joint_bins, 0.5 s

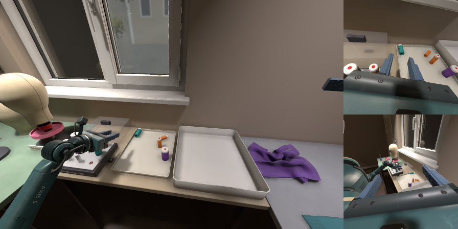R joints 14 52 67 138 -50 83 -4, 235 -274 430, 58 81 -7, 81 -57 17, 110. L joints 19 30 -6 110 -134 56 -11, 581 229 136, 83 -41 -39, -46 -89 -5, 39. Torso joints 320. Base. Camera 119 -9 493, 86 -9 -50, -10 -99 0

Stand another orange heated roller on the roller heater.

128 128 128 128 128 128 128 255 168 94 79 110 105 166 141 90 128 128 128 128
